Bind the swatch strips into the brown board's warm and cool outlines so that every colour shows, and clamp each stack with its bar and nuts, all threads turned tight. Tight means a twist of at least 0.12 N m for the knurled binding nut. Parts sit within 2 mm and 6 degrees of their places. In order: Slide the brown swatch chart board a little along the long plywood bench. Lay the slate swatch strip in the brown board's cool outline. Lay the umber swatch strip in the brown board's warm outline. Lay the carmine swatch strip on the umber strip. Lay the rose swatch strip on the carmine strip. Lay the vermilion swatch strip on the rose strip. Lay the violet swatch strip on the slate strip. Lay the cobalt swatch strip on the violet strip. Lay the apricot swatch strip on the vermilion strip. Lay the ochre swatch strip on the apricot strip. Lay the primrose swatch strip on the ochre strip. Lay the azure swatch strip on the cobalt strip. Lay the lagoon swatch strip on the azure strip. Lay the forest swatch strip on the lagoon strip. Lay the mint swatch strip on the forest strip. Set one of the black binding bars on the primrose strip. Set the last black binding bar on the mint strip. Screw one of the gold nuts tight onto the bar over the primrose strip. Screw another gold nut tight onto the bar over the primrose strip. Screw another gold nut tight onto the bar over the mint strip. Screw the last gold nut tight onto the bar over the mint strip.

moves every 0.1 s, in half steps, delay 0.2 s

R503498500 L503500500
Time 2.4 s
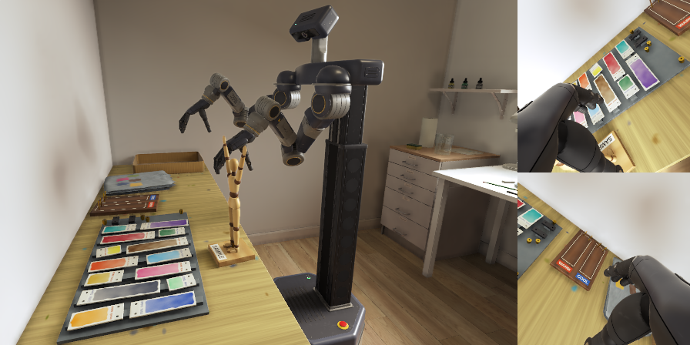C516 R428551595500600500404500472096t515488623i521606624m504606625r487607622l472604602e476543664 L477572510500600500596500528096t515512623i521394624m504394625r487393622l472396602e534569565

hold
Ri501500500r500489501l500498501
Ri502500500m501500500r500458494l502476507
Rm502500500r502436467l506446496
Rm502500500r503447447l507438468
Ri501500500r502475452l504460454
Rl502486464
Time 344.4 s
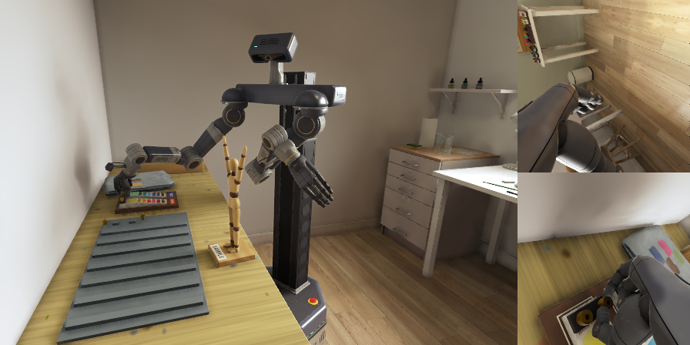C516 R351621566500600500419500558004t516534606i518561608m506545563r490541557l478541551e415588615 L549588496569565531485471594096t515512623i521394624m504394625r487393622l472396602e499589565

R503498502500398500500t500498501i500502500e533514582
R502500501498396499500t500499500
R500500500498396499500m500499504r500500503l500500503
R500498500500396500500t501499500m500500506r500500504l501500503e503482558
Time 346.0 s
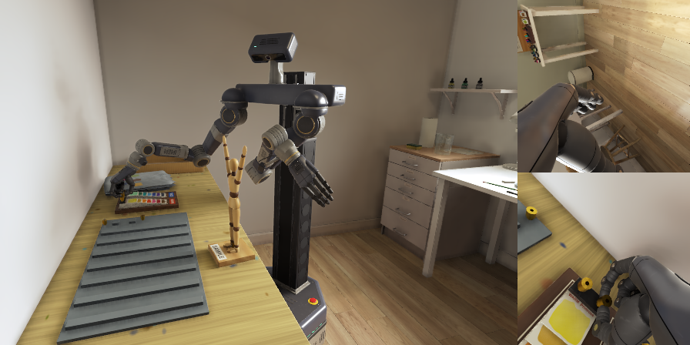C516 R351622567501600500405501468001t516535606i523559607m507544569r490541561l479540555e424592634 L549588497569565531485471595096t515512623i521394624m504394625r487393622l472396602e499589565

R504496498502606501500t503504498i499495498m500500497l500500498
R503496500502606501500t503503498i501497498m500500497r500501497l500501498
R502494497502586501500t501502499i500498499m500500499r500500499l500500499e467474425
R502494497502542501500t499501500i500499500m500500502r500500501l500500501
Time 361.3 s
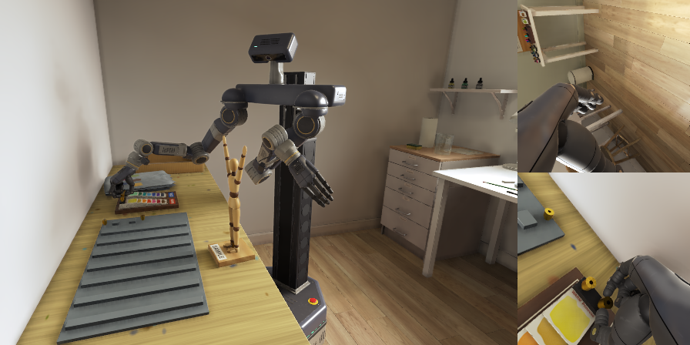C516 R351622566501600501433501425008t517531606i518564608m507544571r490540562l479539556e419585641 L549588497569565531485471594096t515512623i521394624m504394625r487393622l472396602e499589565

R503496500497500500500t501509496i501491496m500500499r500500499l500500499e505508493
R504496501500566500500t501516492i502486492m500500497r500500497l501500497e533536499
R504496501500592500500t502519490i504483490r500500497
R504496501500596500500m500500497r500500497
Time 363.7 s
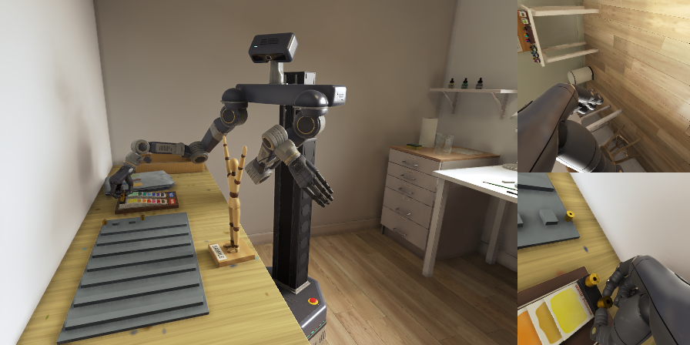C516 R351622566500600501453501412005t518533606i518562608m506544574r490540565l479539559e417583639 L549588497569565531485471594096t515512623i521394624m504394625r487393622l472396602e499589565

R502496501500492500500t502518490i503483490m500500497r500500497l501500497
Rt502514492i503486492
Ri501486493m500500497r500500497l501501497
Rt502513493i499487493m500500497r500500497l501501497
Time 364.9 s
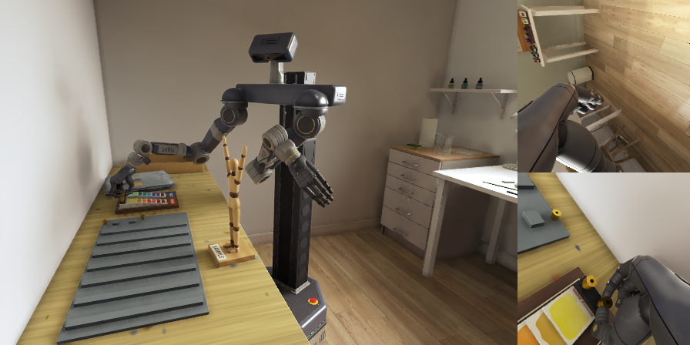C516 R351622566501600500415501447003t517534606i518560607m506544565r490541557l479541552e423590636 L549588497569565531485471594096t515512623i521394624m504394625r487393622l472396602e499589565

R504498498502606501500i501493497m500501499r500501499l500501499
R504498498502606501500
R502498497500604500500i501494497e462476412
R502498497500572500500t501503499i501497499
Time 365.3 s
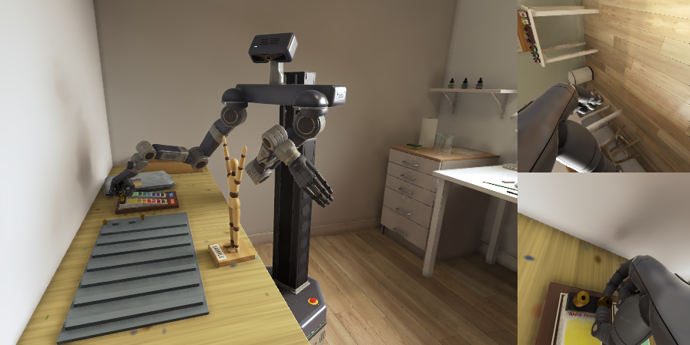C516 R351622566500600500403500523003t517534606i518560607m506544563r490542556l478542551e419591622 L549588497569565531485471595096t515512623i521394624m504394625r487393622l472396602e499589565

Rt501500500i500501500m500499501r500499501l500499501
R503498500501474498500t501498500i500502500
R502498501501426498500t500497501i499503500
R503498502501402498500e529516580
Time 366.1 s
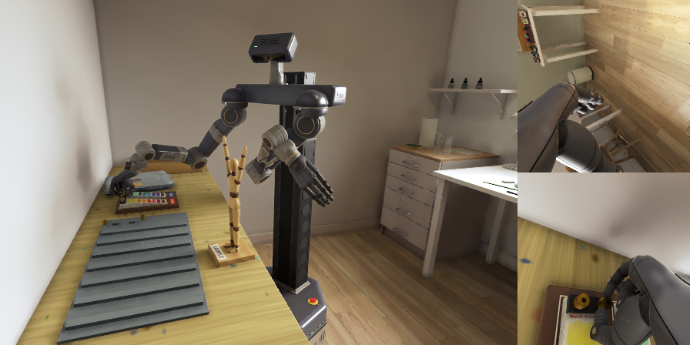C516 R351622566500600501402501480007t518531607i518563608m506544564r490541557l478541552e422591632 L549588497569565531485471594096t515512623i521394624m504394625r487393622l472396602e499589565

R500498500498402499500m500499507
R500496500498404499500t500502499i500498499m500500507r500500506l501498506
R500496500498404499500t501510496i502491496m500500503r500500502l501499503
R500496497497434500500t500503499i500498499m500501503r500500503l500499504e469466495
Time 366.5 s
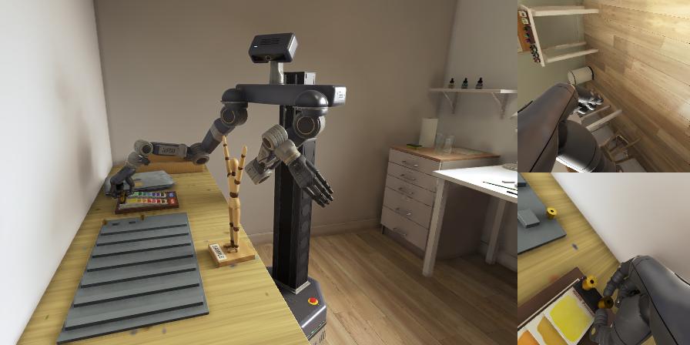C516 R351622566500600502435501424008t518531606i518563608m506543570r490540562l479540555e419585640 L549588497569565531485471594096t515512623i521394624m504394625r487393622l472396602e499589565

R501496498497508500500t501510496i502491496m500501499r500500499l500501500
R504496501500570500500t502517491i503485491m500500497r500500497l500501498
R504496501500594500500t502519490i503483490
R506498499499598502500i503483491m500500497r500500497l501501498
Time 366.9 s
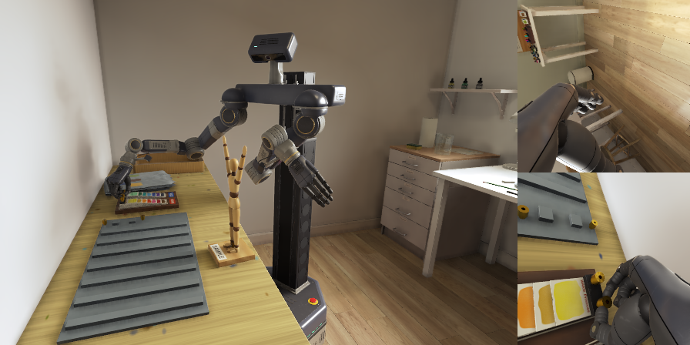C516 R351622566500600501452501412003t518534605i519560607m506544573r490540565l479539558e419584641 L549588497569565531485471594096t515512623i521394624m504394625r487393622l472396602e499589565

R504498498499600502500t503516491i503485492m500500497r500500497l501501498
R504498498500604500500t503514492i501486492m500500497l500501498e497520449
R504498498500606500500t503512493i502488493m500500497r500500497l500500498
R504498498502606501500t502510494i502490494m500500497r500501497l500500498
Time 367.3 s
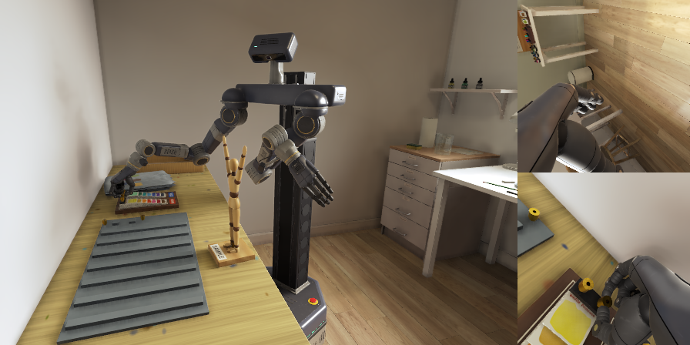C516 R351622566501600500405501467002t517535606i518560607m506544569r491540561l479541555e422590634 L549588497569565531485471595096t515512623i521394624m504394625r487393622l472396602e499589565

R502498497502606501500t503509495i502491495m500500497l500500498e465484414
R502498497502602501500t502507497i501493497
R502496497502566501500t501503499i501497499m500500501r500500501l500500501
R502496497502518501500t500499500i500501500
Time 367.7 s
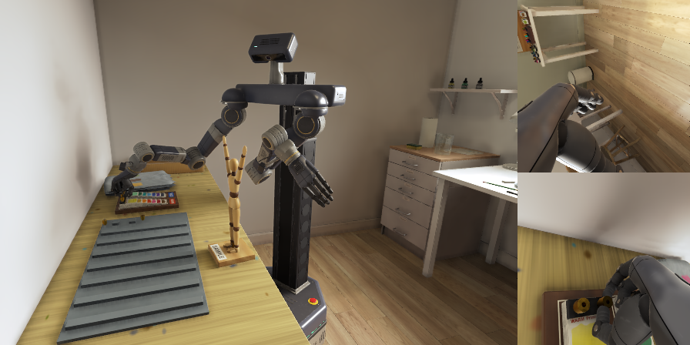C516 R352622566501600500410501544002t517534606i518560607m506544565r491541558l479541553e416588617 L549588497569565531485471594096t515512623i521394624m504394625r487393622l472396602e499589565

R501498498500462500500t500498501i500502500r500499501
R502498501500420500500t500497501i499503500e521514571
R502498504500400500500
R502498504500396500500
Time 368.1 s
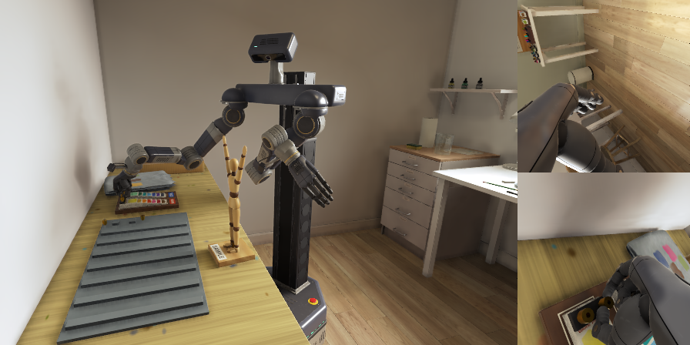C516 R351622565500600500409500542005t517533606i518562608m506544566r491540559l478541554e418589622 L549588496569565531485471594096t515512623i521394624m504394625r487393622l472396602e499589565

R502498501500396500500t500499499m500500502r500500502l500500501e519496570
R500498500498396499500t501499499m500500505l501498503
R500498500498400499500m500500506r499501504
R499498502498404499500t501501500i500498500m500500506r499500506l500499505
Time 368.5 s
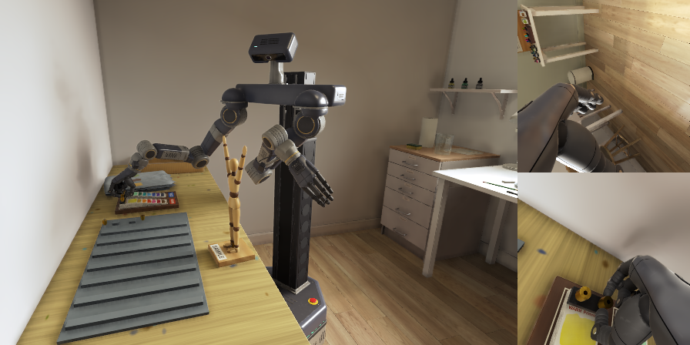C516 R352622566500600501406501466007t517531606i518564608m506543567r491540560l478541554e422589637 L549588497569565531485471594096t515512623i521394624m504394625r487393622l472396602e499589565

R499498502498404499500t501503499i501497498l500500503
R497496500497404500500t500500501i500499500
R498496499497426500500t500504499i500496499
R501496498499464502500t501512495i502488495m500500497r500501498l500500498
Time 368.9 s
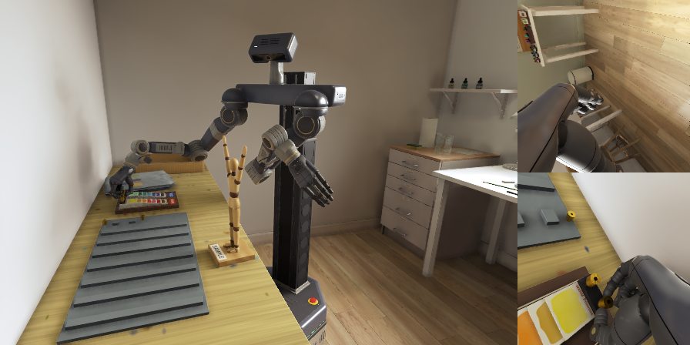C516 R351622566501600501453501412005t518532606i518562607m506543574r490540566l479539559e416581640 L549588497569565531485471594096t515512623i521394624m504394625r487393622l472396602e499589565

Rt502520489i504481489r500500497l501500497
R504496501t503519489i504483489m500500497
Rt502518490i503483490m500500497r500500497l501501497
R504496501500522500500t502515492i503485492m500500497r500500497e507502510
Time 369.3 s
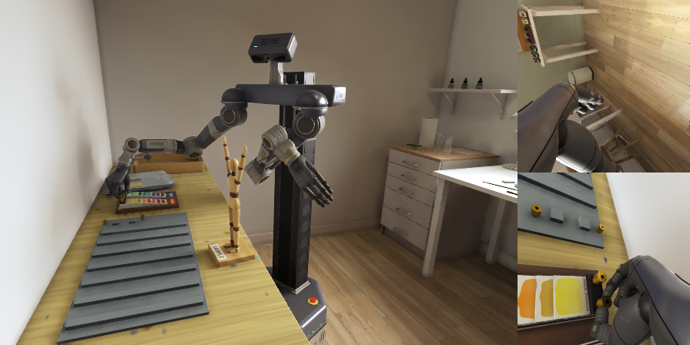C516 R351622566500600500476500403003t518534606i518560607m507543571r490540564l479539557e414580639 L549588496569565531485471594096t515512623i521394624m504394625r487393622l472396602e499589565

R506498502500560500500t501513493i502487493m500500497l500500498
R507498500500586500500t501510494i501489494m500500497r500500497l500500498
R507498500500592500500t501508495i502491495m500500497l500500498
R506498499500594500500t502507496m500500497r500501497l500501498
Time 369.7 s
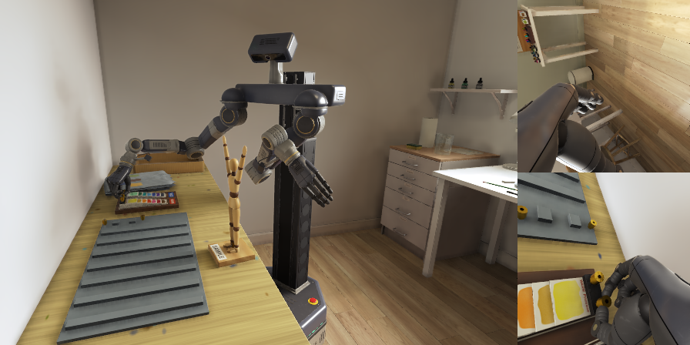C516 R351622566500600500449500414002t517535606i518561608m507543568r490540561l479540555e419583642 L549588497569565531485471594096t515512623i521394624m504394625r487393622l472396602e499589565

R507498497502598501500t501506497i501492496m500500497l500501498
R507498497502604501500i501493496m500501498r500501498e494518447
R505498496500606500500i501493497m500501498r500501498l500501499
R504498498502606501500t502506497m500501499l500501499
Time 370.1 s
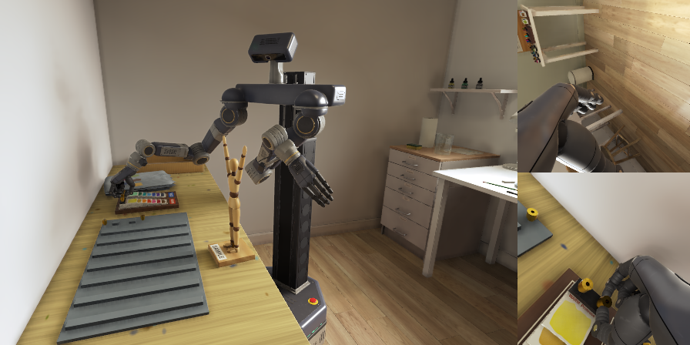C516 R351622566501600500402501479003t517534606i518561608m507544564r490541557l478541552e421589634 L549588497569565531485471594096t515512623i521394624m504394625r487393622l472396602e499589565

R504498498502606501500i501494497m500501499r500501499e465486414
R504496498502600501500t502504498i501495498
R502496497500562503500t500501499i500498499
R502496497502512501500t500499500i500501500m500499501r500499500
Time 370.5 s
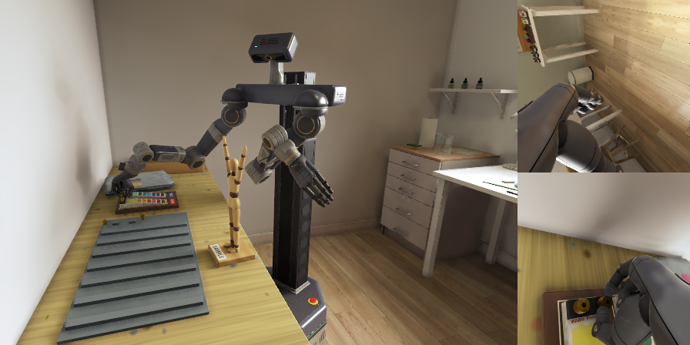C516 R352622566501600499415501553003t517534606i518560607m507545563r490542556l478542551e415588617 L549588496569565531485471594096t515512623i521394624m504394625r487393622l472396602e499589565

R503496500502458501500t500497501i500502500
R503498502500416500500t500497501i500503500e522514572
R502498504500400500500t500498500
R502498501500396500500i500501500e528504579
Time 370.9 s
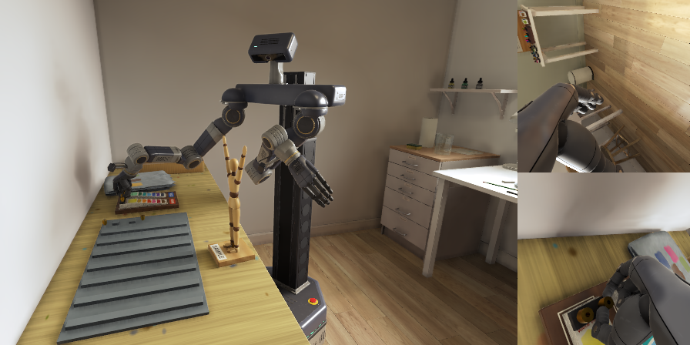C516 R352622566501600500408501540006t517532606i518562608m507544563r490541556l478542551e417589623 L549588496569565531485471594096t515512623i521394624m504394625r487393622l472396602e499589565

R500498500499396502500m500500504r500500503l501498502
R499498502497396500500t500499500m500500506r500499504l500499503
R500496500498400499500m500500506r500499507l501498506e491470547
R497496500498404499500t501502500i500497500m500500508r500500508l501499507
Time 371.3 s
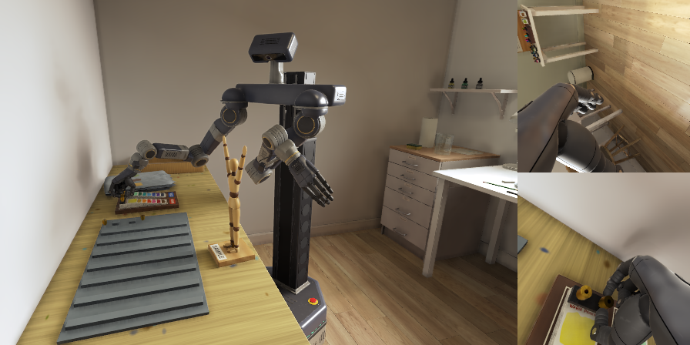C516 R352622566501600501411501455008t517531606i518564608m507544567r490541558l478540553e422588638 L549588497569565531485471594096t515512623i521394624m504394625r487393622l472396602e499589565

R497498500497406500500t501504499i500496498m500500505r500500505l501499505
R499496502497406500500t501501500i500498500r500500503l500500503
R501496498499454502500t501504498i501495498
R503496500500532500500t501511495i502488494m500500497r500501498l500500498e519526494
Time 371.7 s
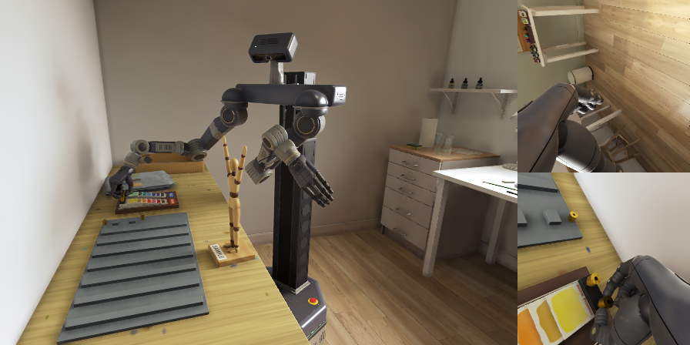C516 R351622566501600501463501407005t518533606i518562607m507544574r490540566l479539559e416580641 L549588497569565531485471594096t515512623i521394624m504394625r487393622l472396602e499589565

R505498503500582500500t502519490i504483489r500500497
R504496501500594500500t502517491i503484490m500500497
R504496501500598500500t503515492i503485491m500500497r500500497l501501497
R504496501500602503500t503514493i503486493m500500497r500500497
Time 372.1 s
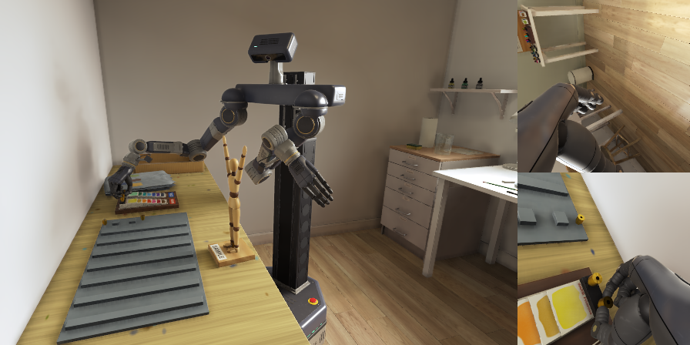C516 R351622566501600500433501425003t517534605i518560607m507544571r491540564l479539557e421587640 L549588496569565531485471594096t515512623i521394624m504394625r487393622l472396602e499589565

R506496499500604503500t503512494i501487493m500500497
R504496498502606501500t503510495i499489494m500500497r500500497l500500498e479504433
R505498496502606501500t503508496i497491495m500500497l500500498
R504498498502608501500t503507497i499492496m500500497r499500497l500500498
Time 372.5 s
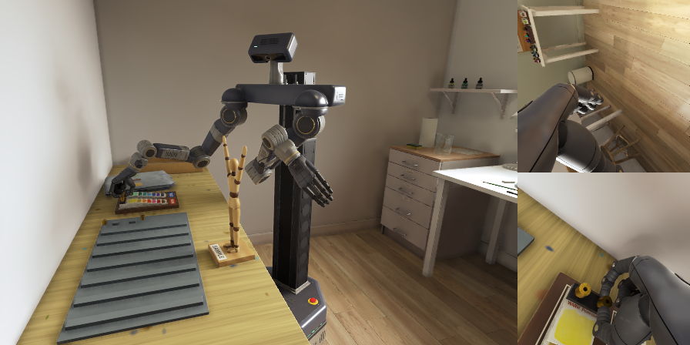C516 R352622566501600500400501492002t516535606i522560608m507544568r491540561l479540555e421591629 L549588497569565531485471595096t515512623i521394624m504394625r487393622l472396602e499589565

R503496500502594501500t502504498i501495498m500500499r500500499e466474420
R503496500502552501500t500501500i501499500m500500501r500500501l500500501
R503496500500502500500t500499500i501501500m500500502
R502498501500448500500t499498500i500503500
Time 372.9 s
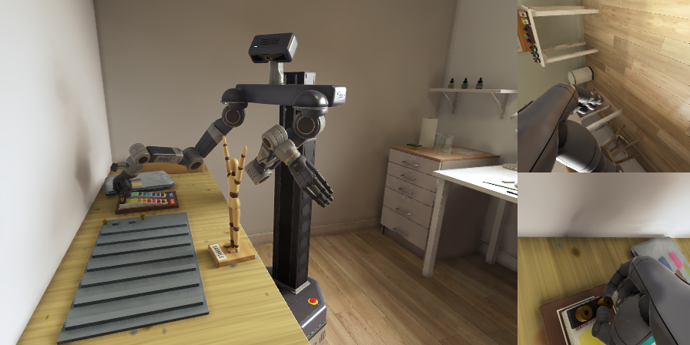C516 R352622566500600500420500560003t517534606i519560608m507544565r491540558l479540553e415588614 L549588496569565531485471594096t515512623i521394624m504394625r487393622l472396602e499589565

R502498501500410500500t500497500e528518574
R503498502500398500500
R502498501500396500500e526506575
R500498500500394500500i500501500m500500503r500500502l500500502
